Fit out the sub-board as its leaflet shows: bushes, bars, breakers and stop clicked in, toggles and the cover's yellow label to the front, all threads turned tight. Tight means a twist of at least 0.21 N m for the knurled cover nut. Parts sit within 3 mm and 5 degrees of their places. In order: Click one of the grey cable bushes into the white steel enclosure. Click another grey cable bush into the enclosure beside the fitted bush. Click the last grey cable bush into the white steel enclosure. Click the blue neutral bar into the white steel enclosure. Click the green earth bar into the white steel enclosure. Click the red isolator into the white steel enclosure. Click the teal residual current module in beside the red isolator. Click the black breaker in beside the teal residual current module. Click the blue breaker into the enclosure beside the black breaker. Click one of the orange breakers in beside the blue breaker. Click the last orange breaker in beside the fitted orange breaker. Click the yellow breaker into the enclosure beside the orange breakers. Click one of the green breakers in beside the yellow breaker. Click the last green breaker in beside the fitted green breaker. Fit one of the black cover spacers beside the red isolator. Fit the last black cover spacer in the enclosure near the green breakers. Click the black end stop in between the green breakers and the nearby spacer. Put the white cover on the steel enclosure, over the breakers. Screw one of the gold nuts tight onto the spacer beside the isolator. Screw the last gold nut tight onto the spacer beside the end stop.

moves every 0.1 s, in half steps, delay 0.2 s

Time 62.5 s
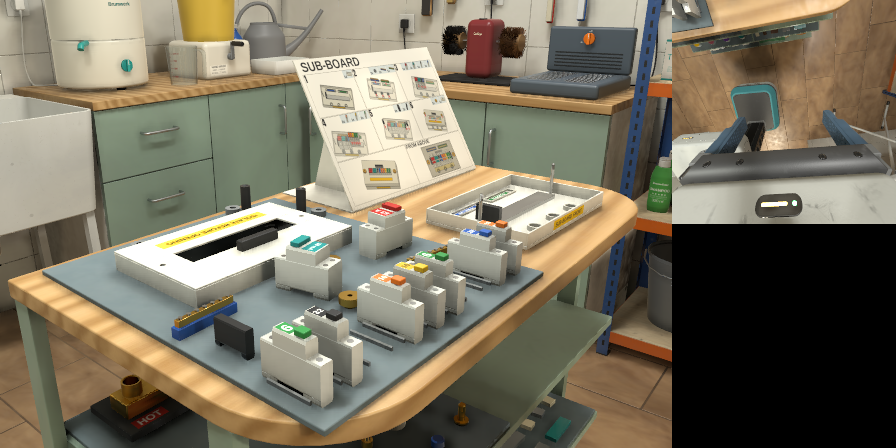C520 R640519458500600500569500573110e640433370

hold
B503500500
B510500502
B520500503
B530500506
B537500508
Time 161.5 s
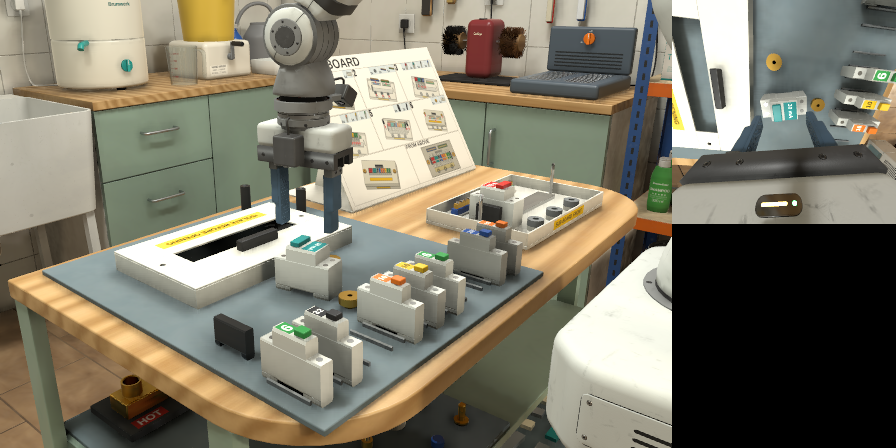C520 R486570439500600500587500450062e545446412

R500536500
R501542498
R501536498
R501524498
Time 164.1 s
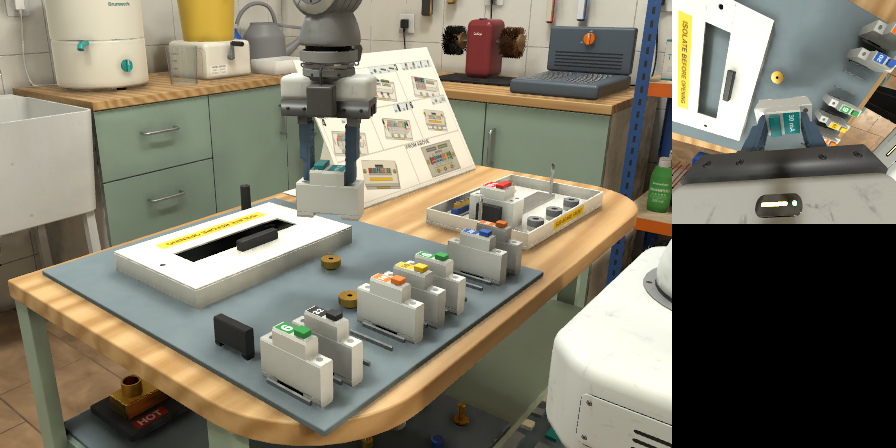C520 R498556449500600500599500489044e560439412

R579500569500422500500
R579500569501422498500
R578498568501422498500
R578500568500420500500
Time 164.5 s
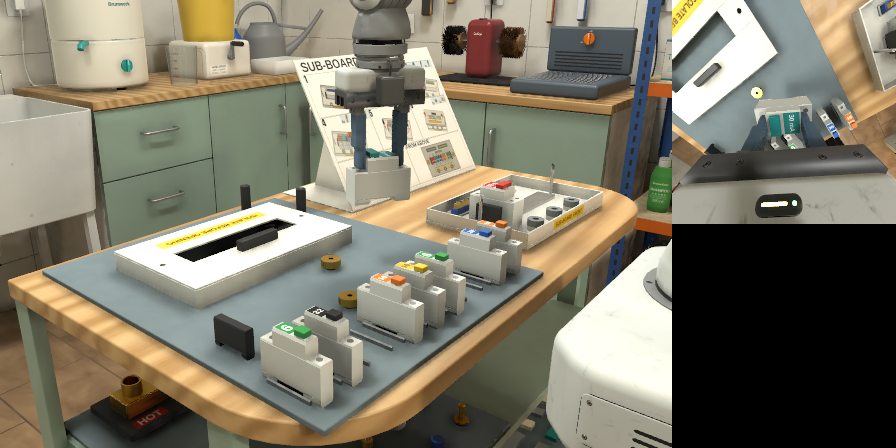C520 R514556464499600499589501545044e567438416

R578500568500420500500
R579500569501422498500
R578500568501422498500
R578500568500420500500
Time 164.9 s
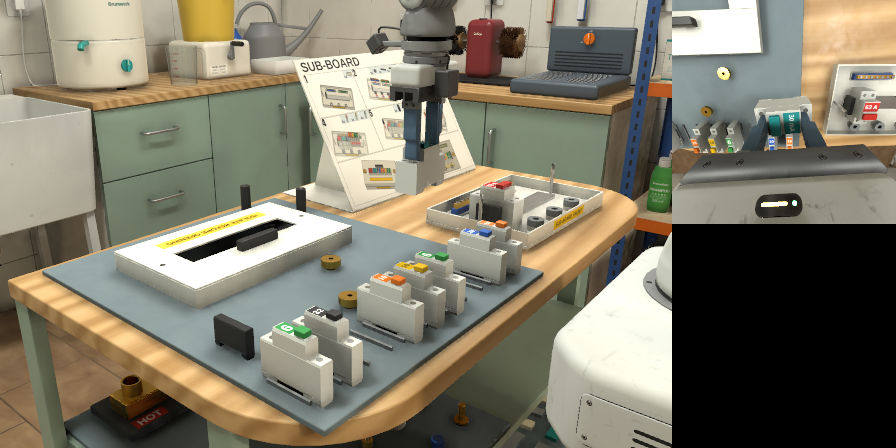C520 R531556479499600499549501587044e572438422

R579500569502420501500
R579498569502422501500
R578498568501422498500
R577500570501420498500
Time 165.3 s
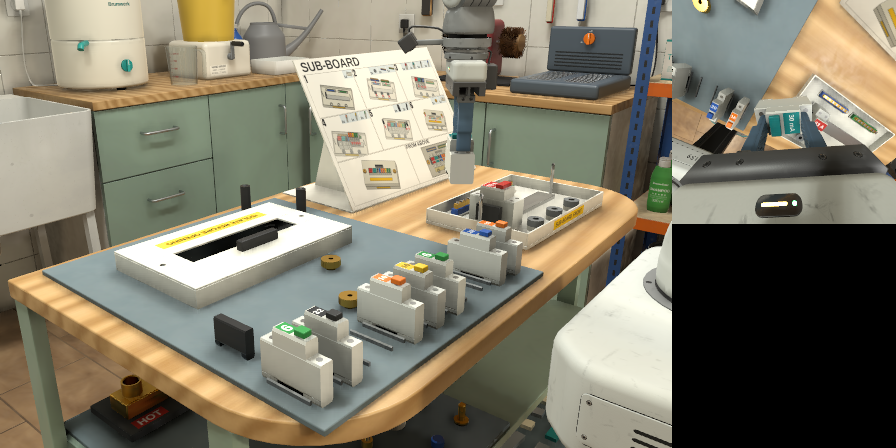C520 R547556493499600500492500600044e578440428

R574502566500424500500
R569504559500432500500
R550510543502450501500
R526518524503472499500
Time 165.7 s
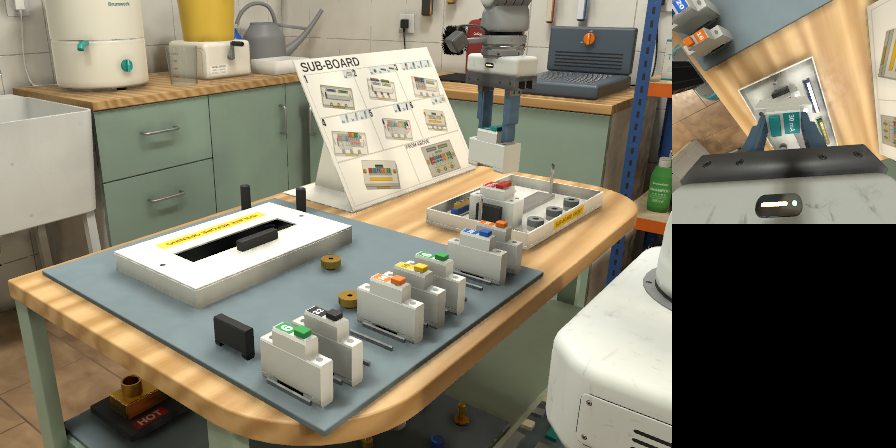C520 R561556506499600500445500583044e581443435

R509518509501488498500
hold
hold
hold
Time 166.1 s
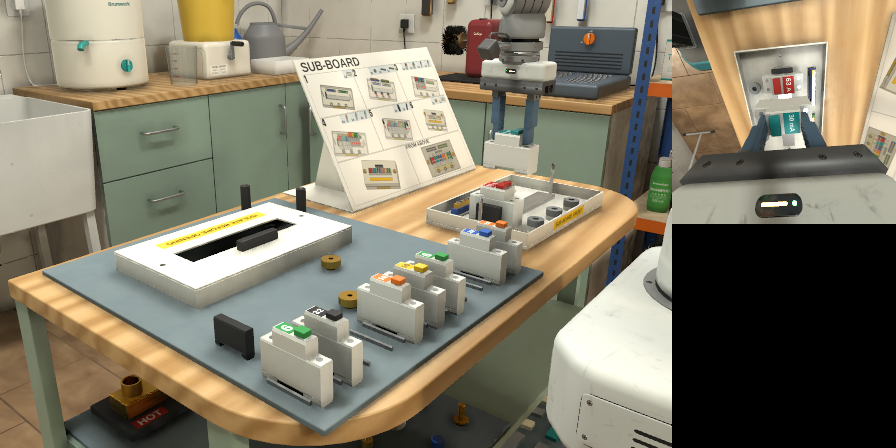C520 R568560513500600500426500567044e583445440

hold
hold
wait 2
R500508500500502500500
R499518502
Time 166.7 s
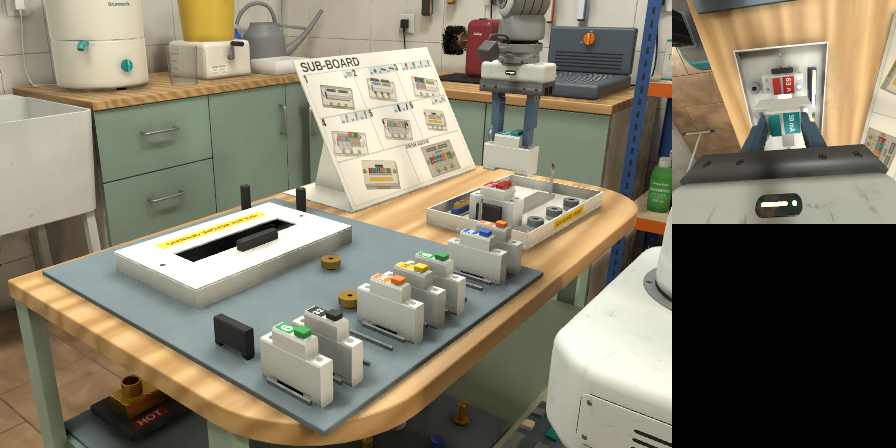C520 R568560513500600500426500567044e583445440

R499534502
R499544502
R500552500
R501554498
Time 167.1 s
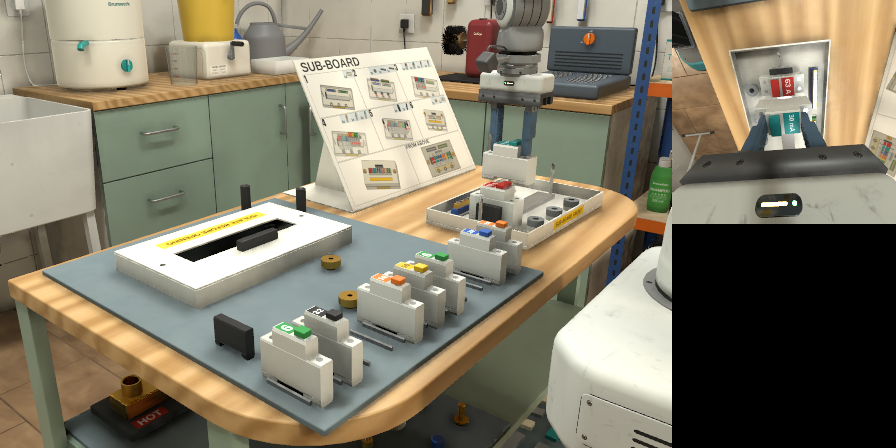C520 R568566513500600500426500568044e583448444

R501548498
R499540497
R498530499
R498520499
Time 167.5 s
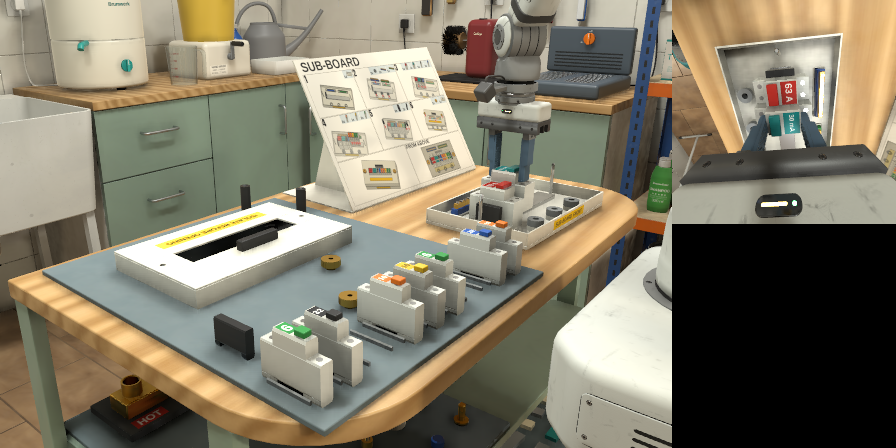C520 R568577513500600500426500568044e581452450

R498516499
R498522499
R498526499
R498524499
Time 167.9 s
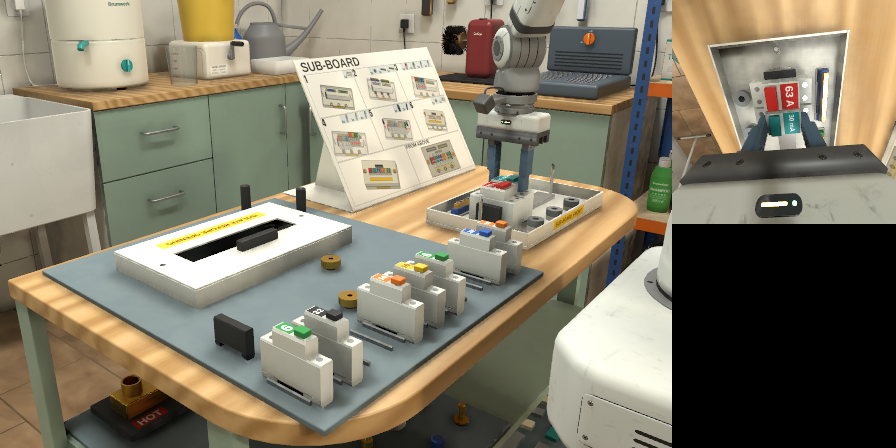C520 R568580513500600500426500568044e581453452

hold
hold
R498518499
R498510499
R498502499
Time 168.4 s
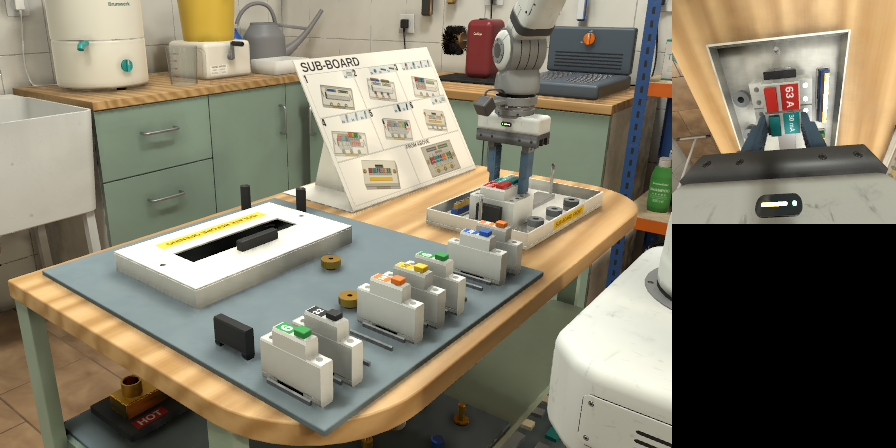C520 R568580513500600500426500568044e581454452

R498496499
R498494499
hold
hold
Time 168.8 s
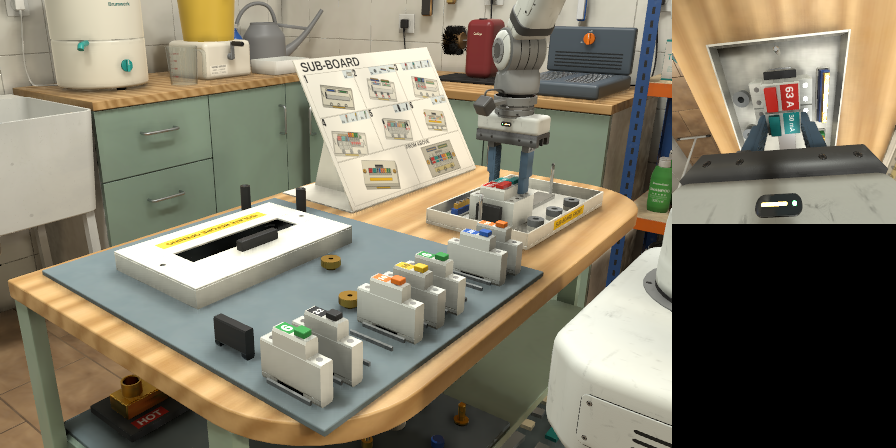C520 R568580513500600500426500568044e581454452

R498496499500500500518
hold
hold
hold
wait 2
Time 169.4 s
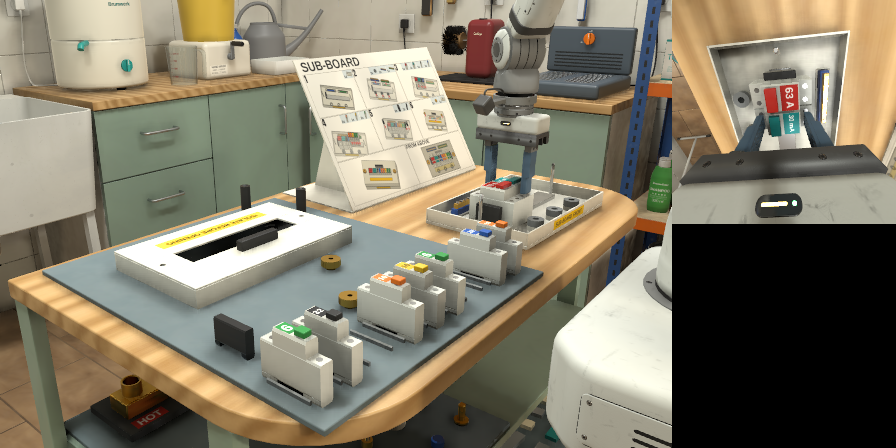C520 R568580513500600500426500568062e581453452

R500492500
R500482500
R496464491
R486446475
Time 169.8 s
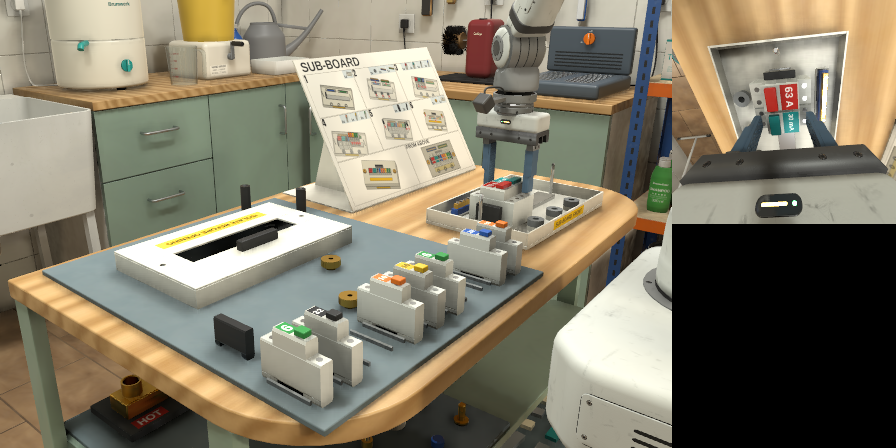C520 R568579513500600500426500568062e581453451

R471448454
R456468431
R446488417
R443496409
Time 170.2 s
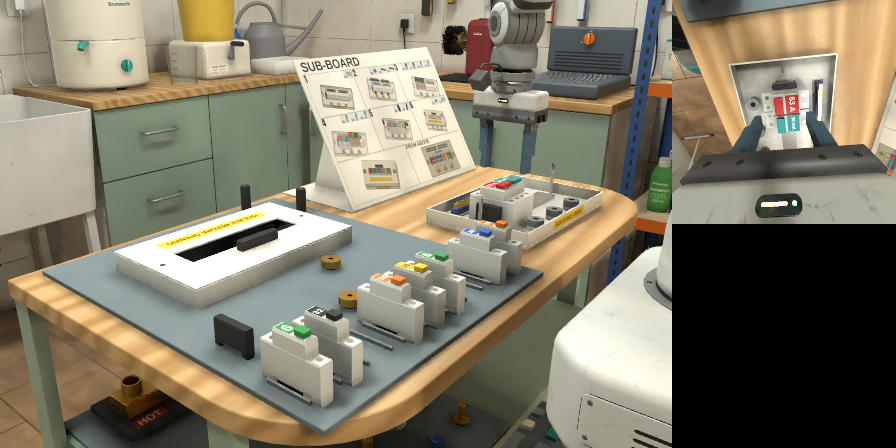C520 R564569506500600501426500568062e581447443

R443498409
R443498409499498502500
R443498409
R443498409
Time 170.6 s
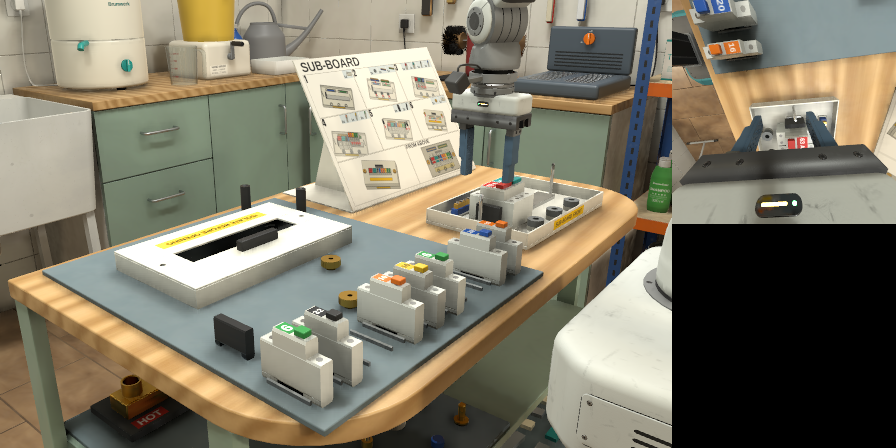C520 R552568486500600501426500567062e577441431

R443500409
R443500409
R443500409498498499500
R443498409
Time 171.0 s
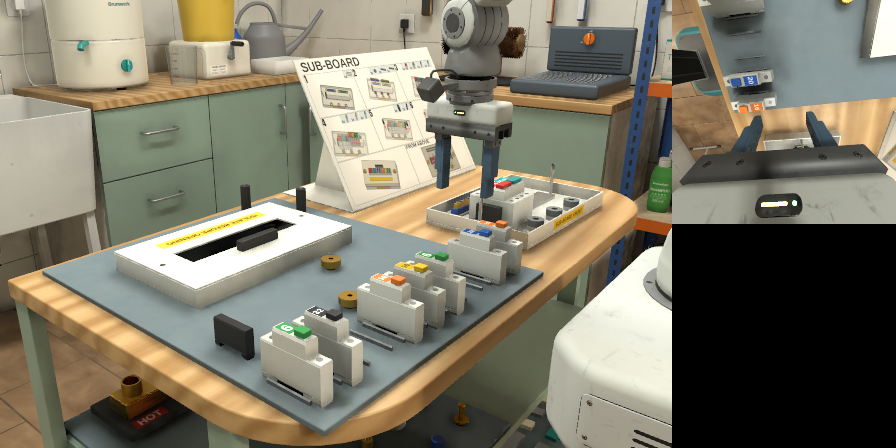C520 R538568464500600501426499567062e573437418

R442498410
R442500410
R441500408499498502500
R441500408
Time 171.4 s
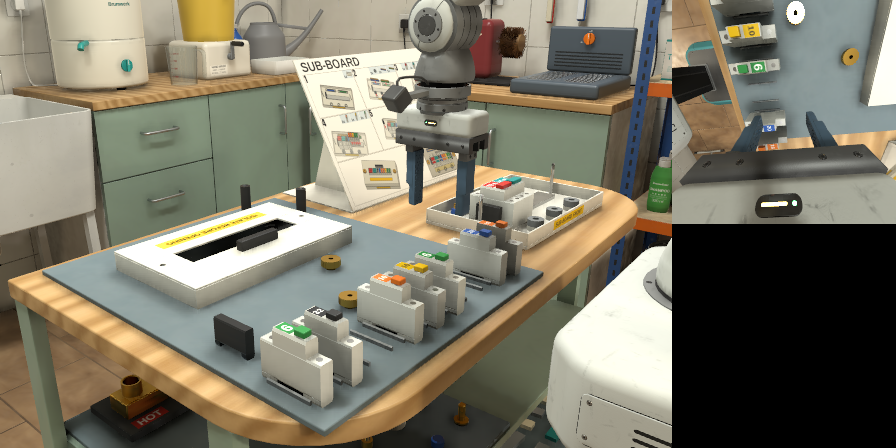C520 R528568447501600501425500566062e570436411

R441498408
R440498410
R440500410
R441500408
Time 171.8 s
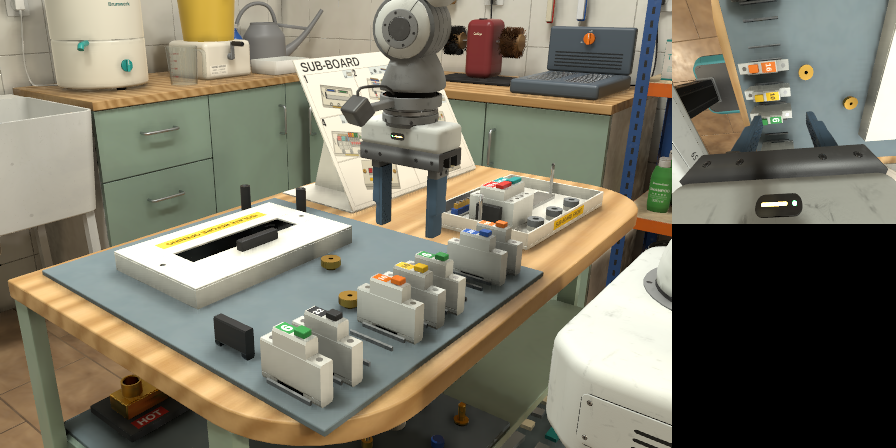C520 R514568425500600501425500566062e565436402

R441500408497498501500
R441500408
R443500413
R447500419
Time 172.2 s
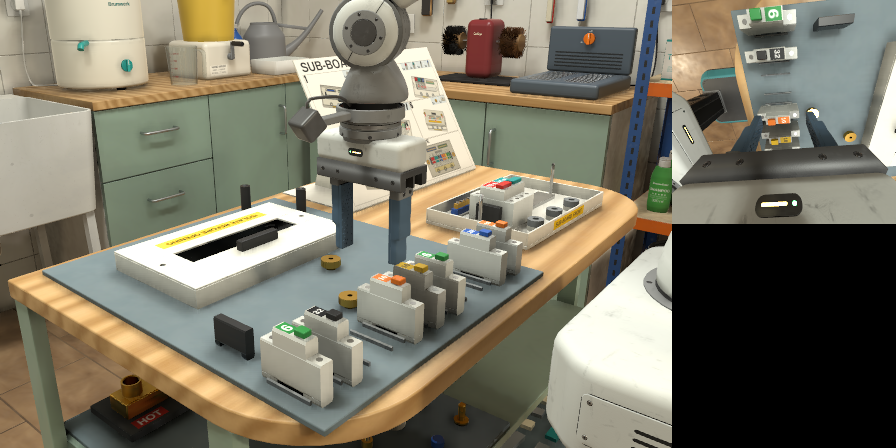C520 R502568405500600500424500565062e559437395

R460506437
R477514466
R488516487
hold
